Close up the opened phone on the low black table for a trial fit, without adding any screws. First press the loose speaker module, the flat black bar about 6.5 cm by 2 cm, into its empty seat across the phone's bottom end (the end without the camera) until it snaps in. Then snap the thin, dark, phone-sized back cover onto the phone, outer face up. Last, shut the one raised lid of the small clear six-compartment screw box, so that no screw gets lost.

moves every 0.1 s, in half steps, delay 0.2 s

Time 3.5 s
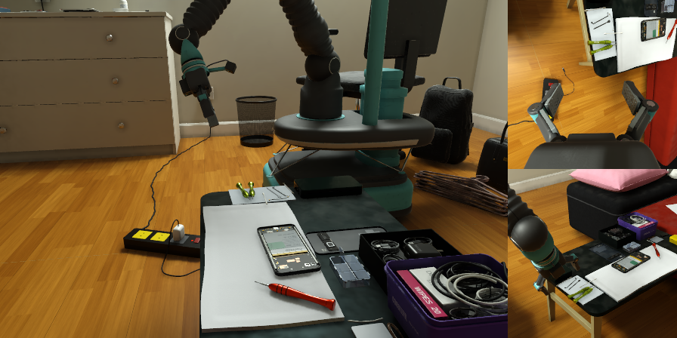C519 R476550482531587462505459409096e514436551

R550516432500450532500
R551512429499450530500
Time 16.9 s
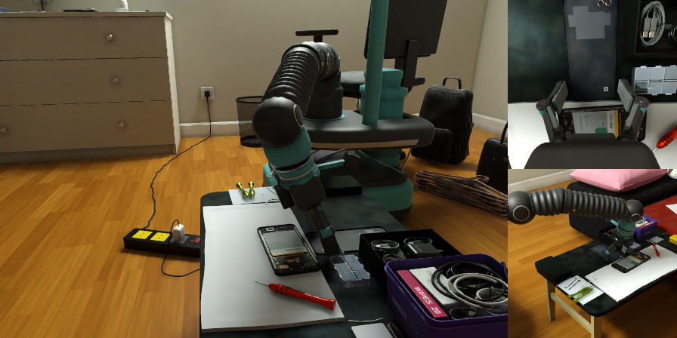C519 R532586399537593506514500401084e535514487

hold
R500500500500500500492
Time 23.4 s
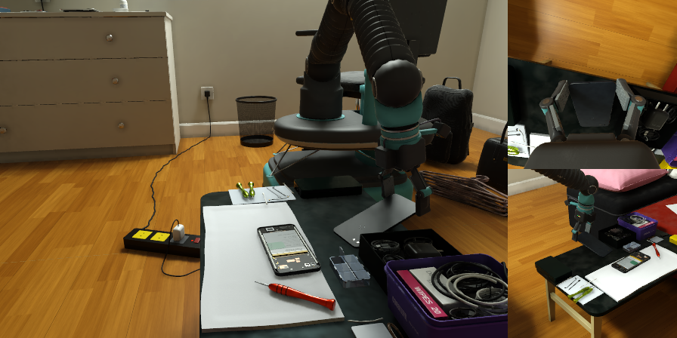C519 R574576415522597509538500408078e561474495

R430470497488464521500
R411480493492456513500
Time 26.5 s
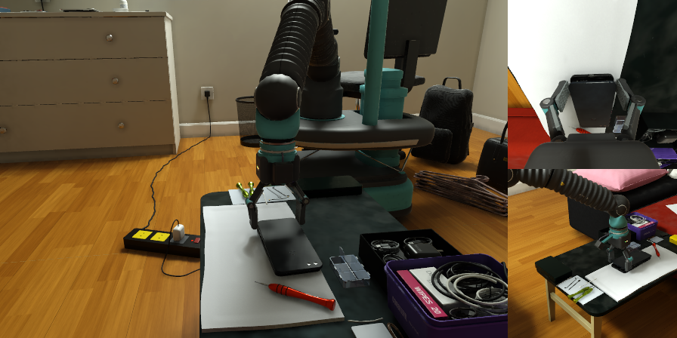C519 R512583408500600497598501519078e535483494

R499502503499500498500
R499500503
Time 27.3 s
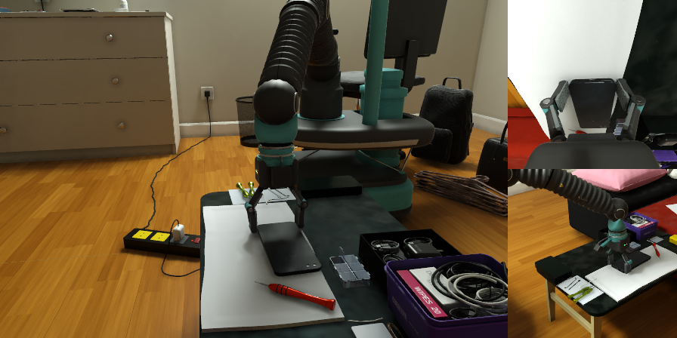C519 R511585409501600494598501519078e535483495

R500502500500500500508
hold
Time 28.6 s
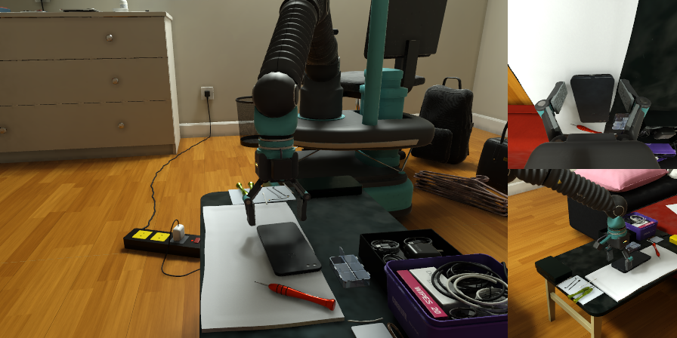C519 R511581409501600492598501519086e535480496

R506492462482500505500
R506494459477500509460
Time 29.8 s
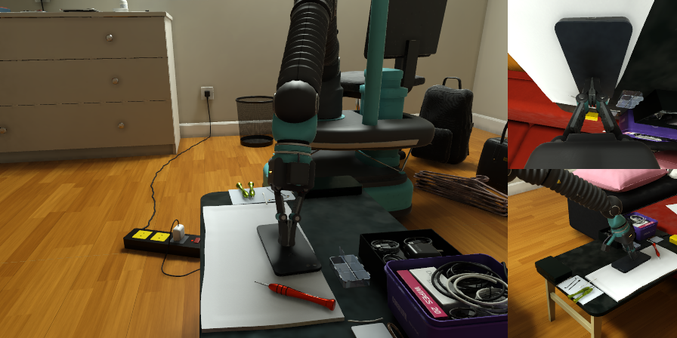C519 R515581390491592463597516516000e539481494

R497504499
hold
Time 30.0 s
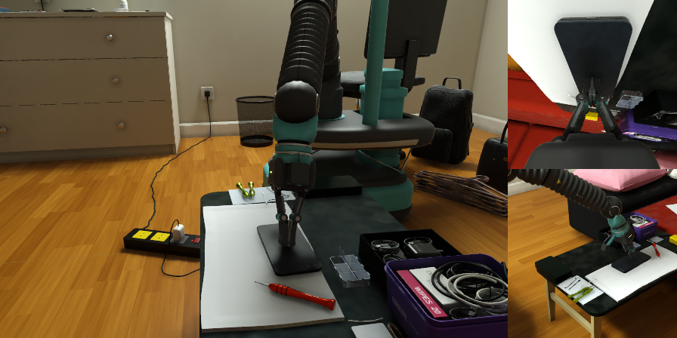C519 R515581390491592463597516516000e540481494

R498504501
R501506502
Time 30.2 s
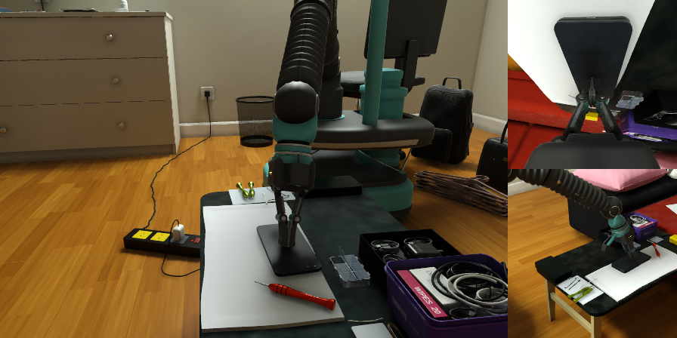C519 R514581390491592463597516516000e539481494

R501508502
R500510500
R500512500
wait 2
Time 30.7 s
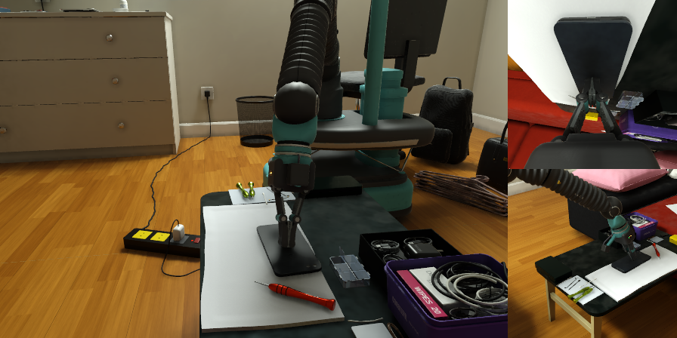C519 R515581390491592463597516516000e539481494

R499508503
R499504503
R500502500
R500498500
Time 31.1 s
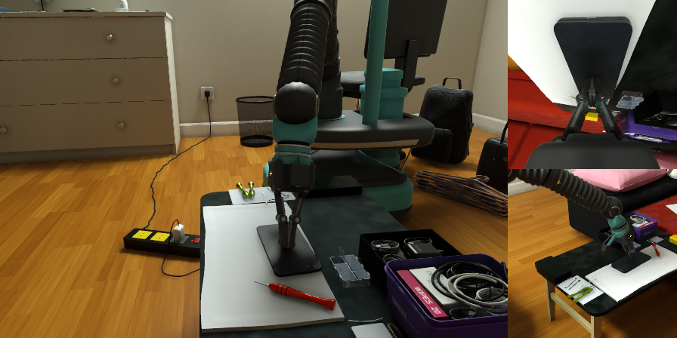C519 R515581390491592463597516516000e539481494

hold
R499500503
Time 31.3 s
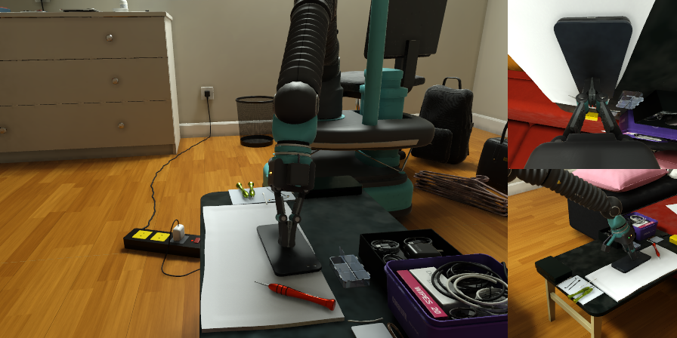C519 R515581390491592463597516516000e539481494

hold
hold
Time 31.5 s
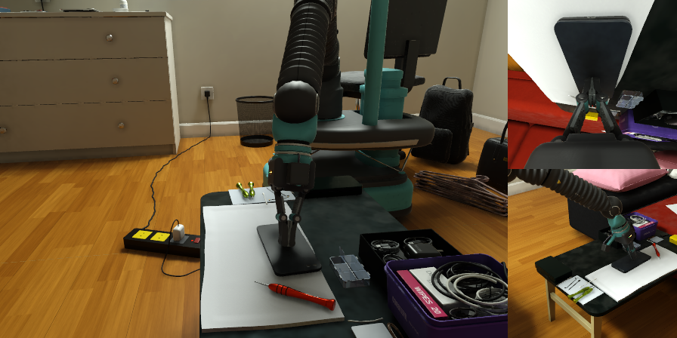C519 R515581390491592463597516516000e539481494

R499502503
hold
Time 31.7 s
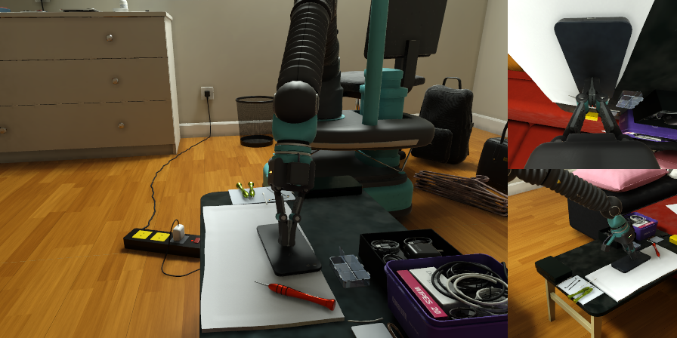C519 R515581390491592463597516516000e539481494

hold
hold
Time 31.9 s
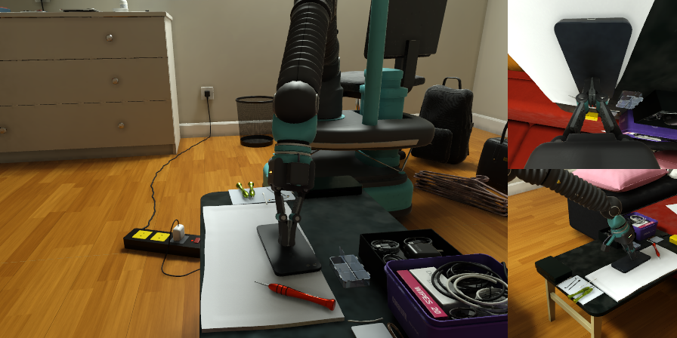C519 R515581391491592463597516516000e539481494

hold
hold
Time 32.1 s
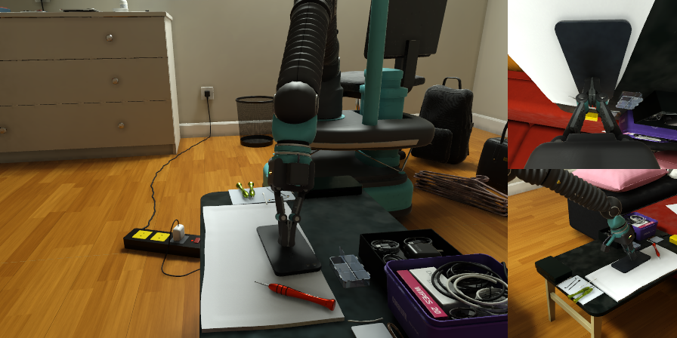C519 R515581391491592463597516516000e539481494

R500502500
R500506500
R500508500
R498508501
R499510503
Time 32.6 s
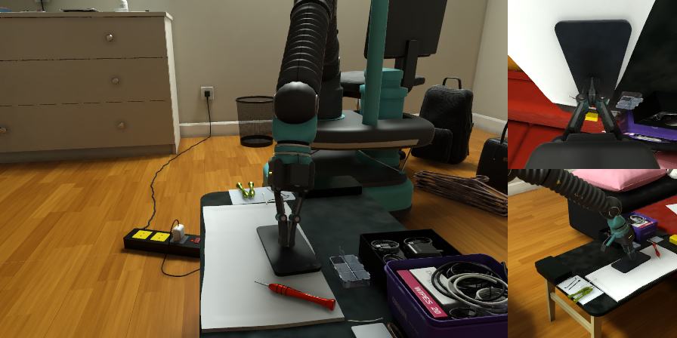C519 R515582391491592463597516516000e539481494

hold
hold
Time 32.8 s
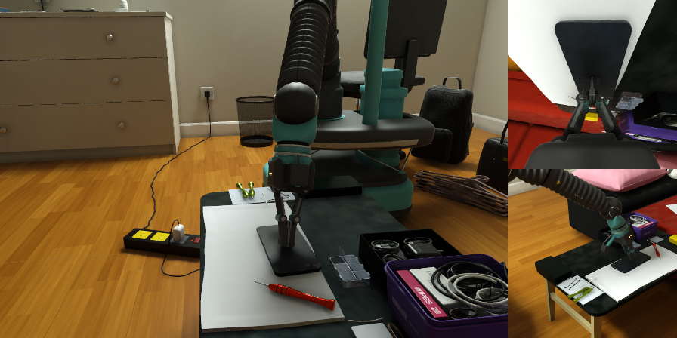C519 R514582391491592463597516516000e539481494

R498492501
R499478506500502500540
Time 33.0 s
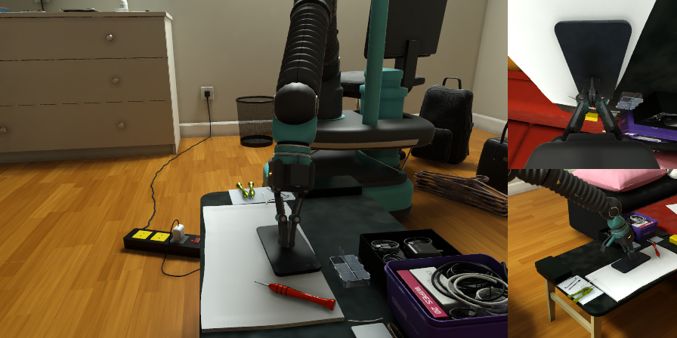C519 R515582391491592462597516516000e539481494

R495478525500502500540
R491488547504500499540
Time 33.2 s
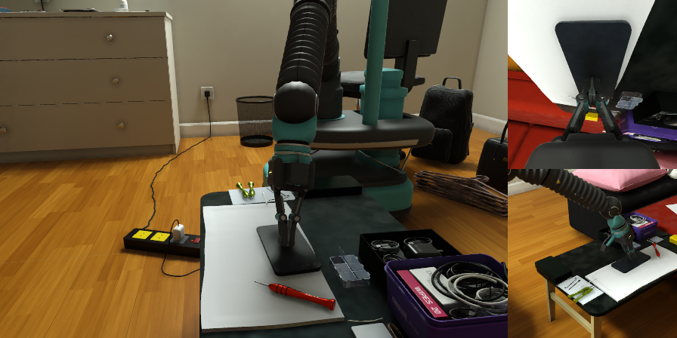C519 R514581391491592463597516516000e539480495

R489502561521500495540
R490508560539500490540
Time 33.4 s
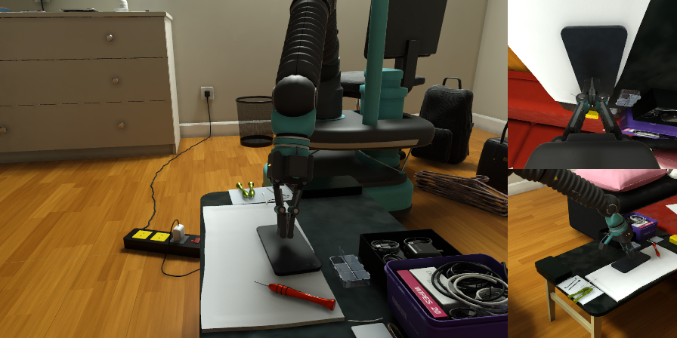C519 R514579395491593463598516516000e539477496

R492512552550500488540
R493514543550500488540
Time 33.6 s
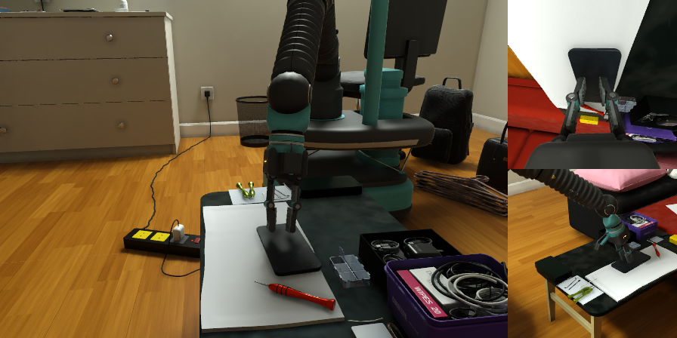C519 R513579401493596472598512517033e538474498

R495516532533500492526
R496518519515500497508
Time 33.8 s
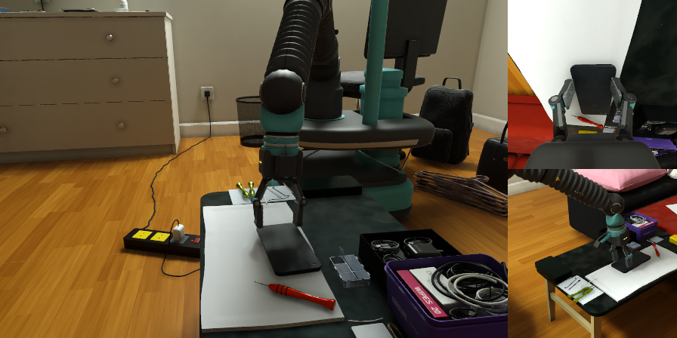C519 R512580406497599489598505518068e537478496

R498520508
R501520502500500500488
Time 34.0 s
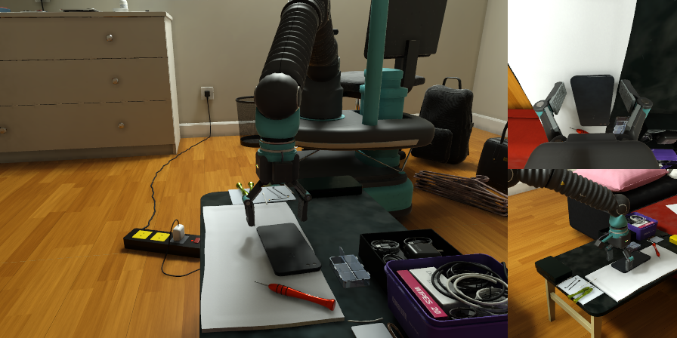C519 R511582409500600499598500519088e535483494

R500512500
R500504500
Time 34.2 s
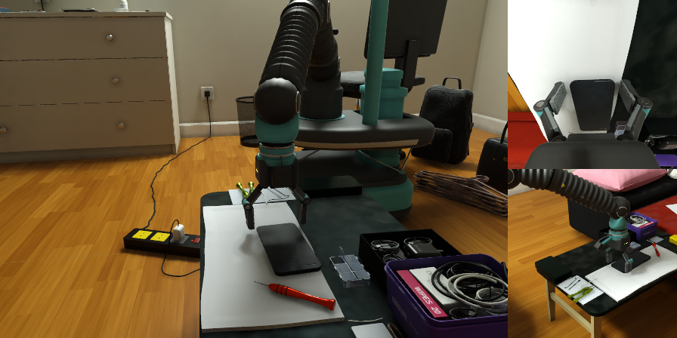C519 R511585410500600500598500519088e535485494

hold
hold
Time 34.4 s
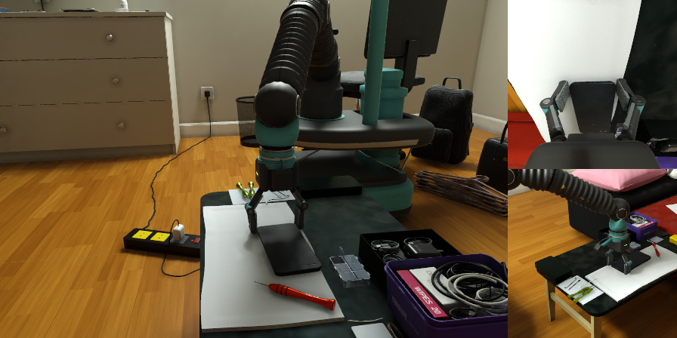C519 R511585410500600500598500519078e535485494

R500494500
R500490500
R500486500
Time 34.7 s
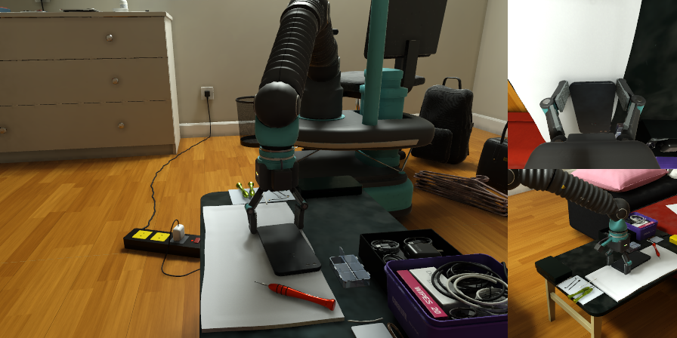C519 R511585410500600500598500519078e535485494

R500486500
R500490500
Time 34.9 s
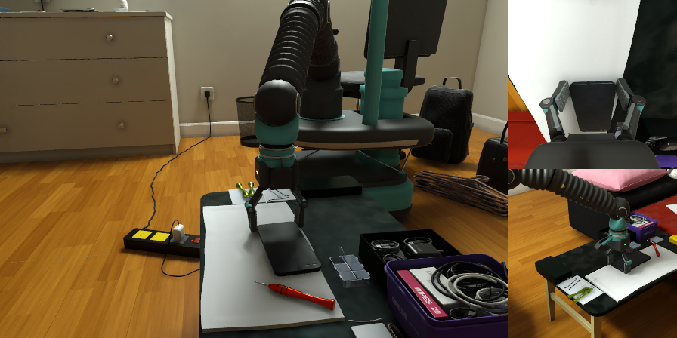C519 R511584410500600500598500519078e535485494

R500494500
hold
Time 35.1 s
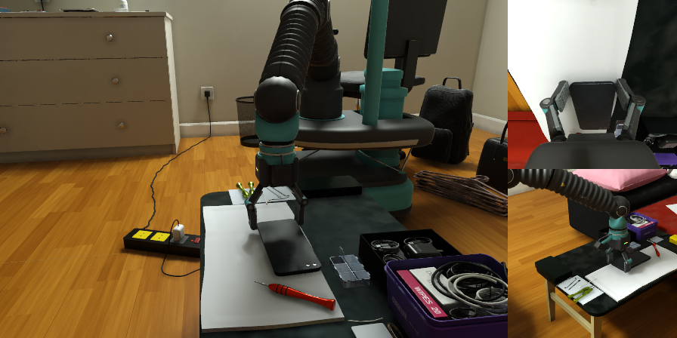C519 R511583410500600500598500519078e535484494

hold
hold
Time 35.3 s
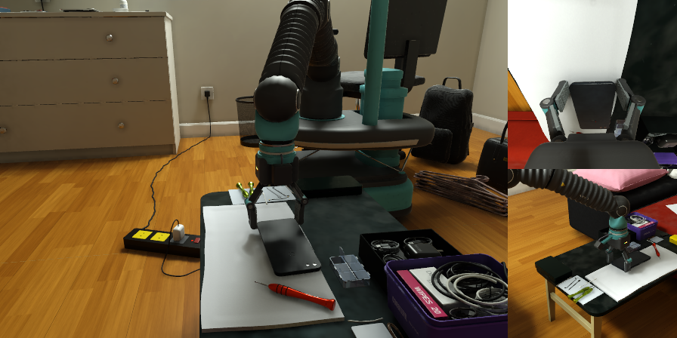C519 R511583410500600500598500519078e535484494

R500504500
R500510500
R500512500
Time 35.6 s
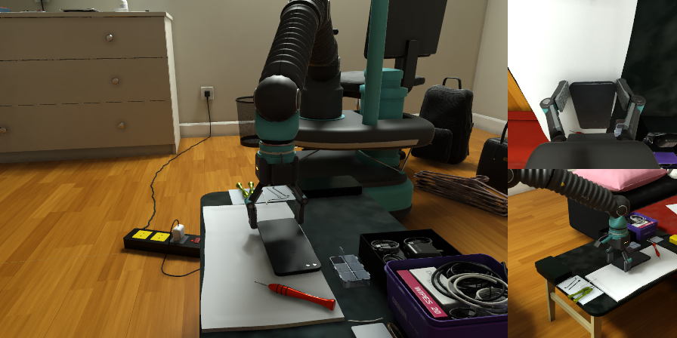C519 R511583410500600500598500519078e535484494

R500512500500500500508
hold
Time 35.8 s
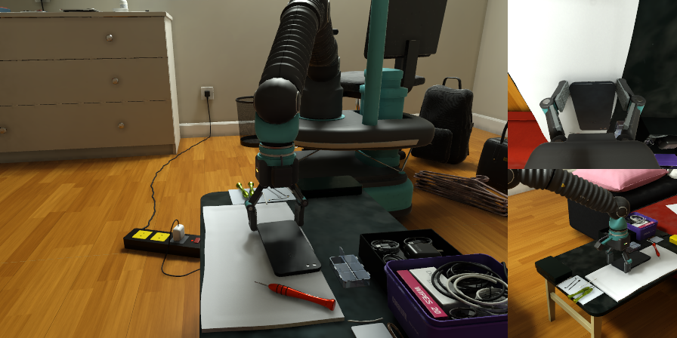C519 R511584410500600500598500519078e535484494

hold
hold
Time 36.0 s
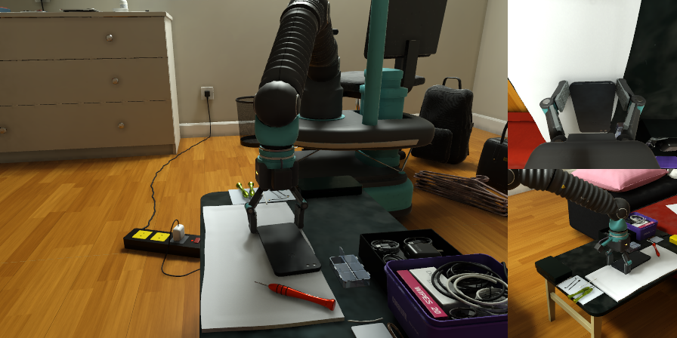C519 R511586410500600500598500519078e535485494

hold
hold
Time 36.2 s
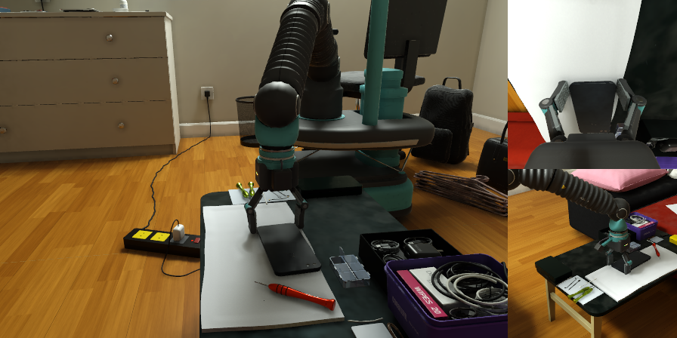C519 R511585410500600500598500519084e535485494

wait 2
R501476502
R505452497500500500460
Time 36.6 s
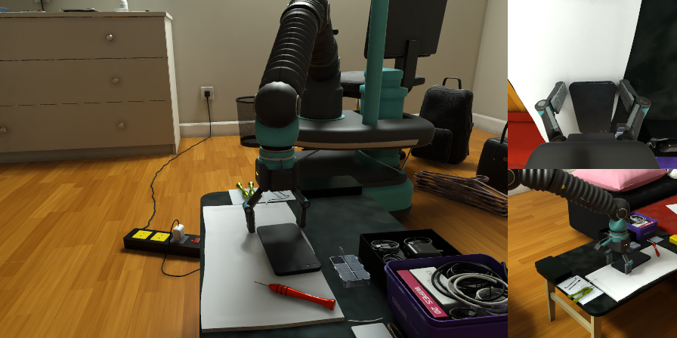C519 R511585410500600500598500519086e535485494

R525438473500500500460
R548446450500500500460
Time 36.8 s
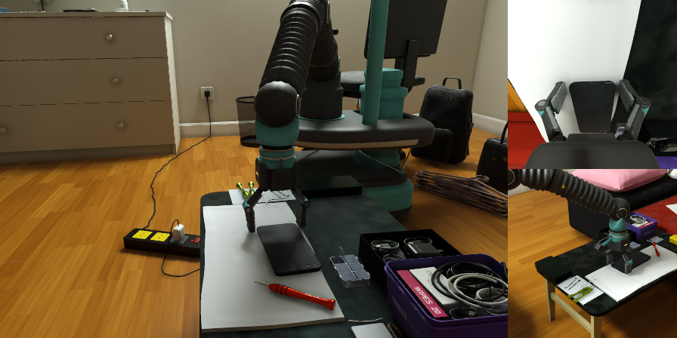C519 R511584410500600500598500519086e535484494

R562452435497500499500
R563462430488502501460
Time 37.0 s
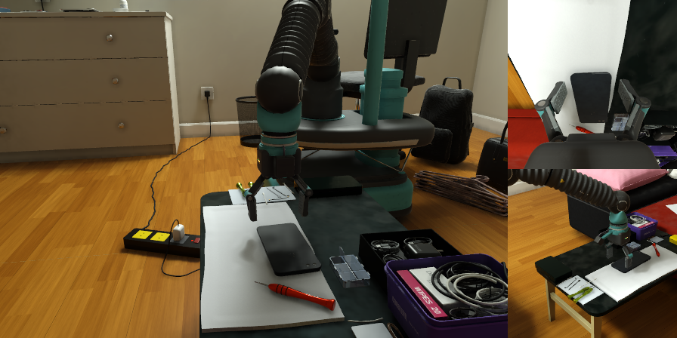C519 R513577408500600500598500519086e537483494

R566476426472504502460
R569486424459504504460
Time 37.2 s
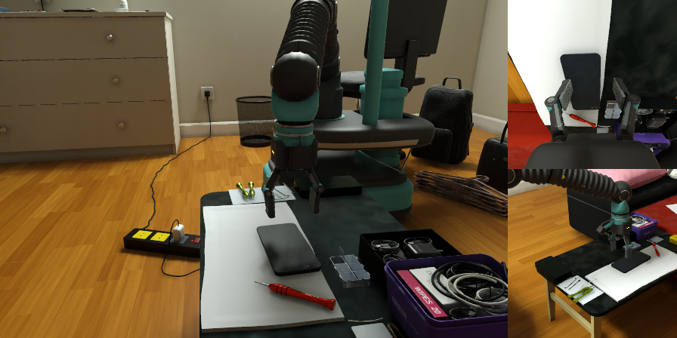C519 R520572401500600499598501519060e540487492

R571492420452506504460
R567494425452506504460
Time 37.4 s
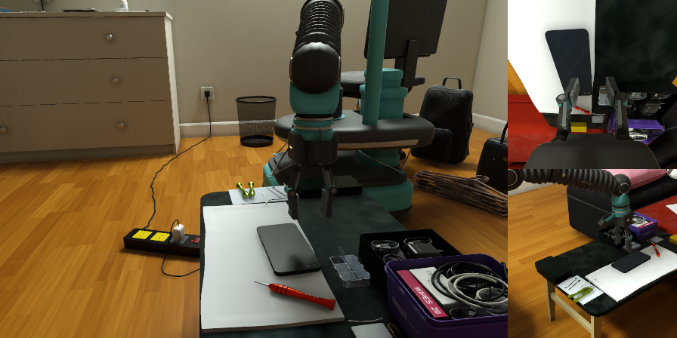C519 R527570393499600490598503517046e544488491

R543498453468504503468
R515498483
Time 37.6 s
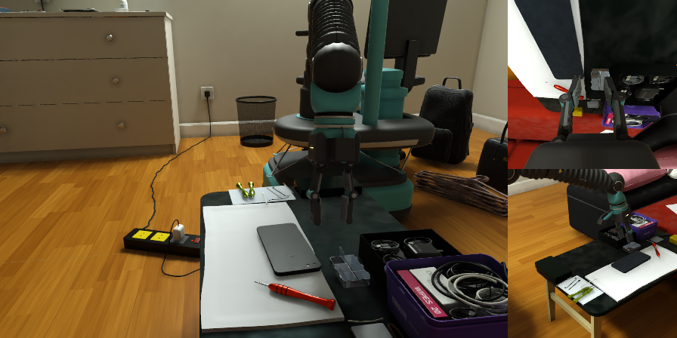C519 R534569385497597474599507515032e549484491

hold
R498498501
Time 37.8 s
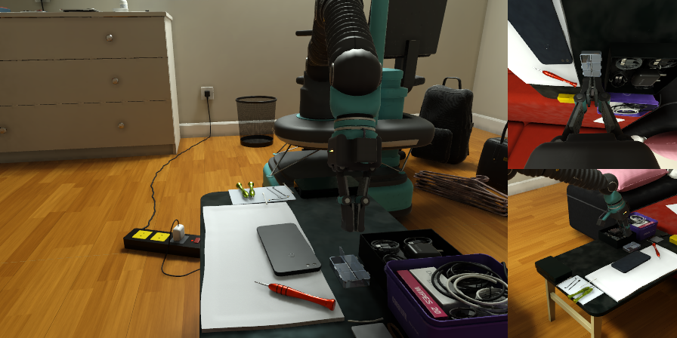C519 R540568379495593462599510512002e552483491

hold
hold
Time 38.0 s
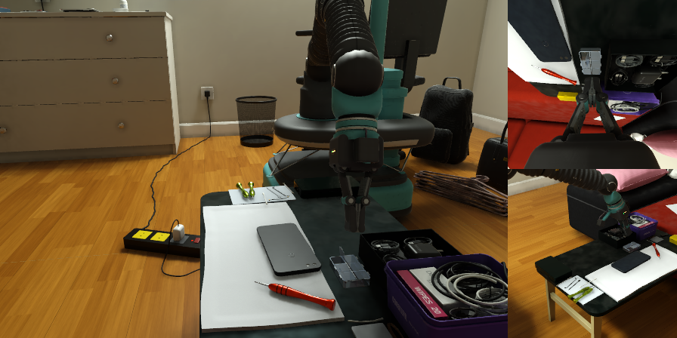C519 R540568378495592461599510512000e552483491

hold
hold
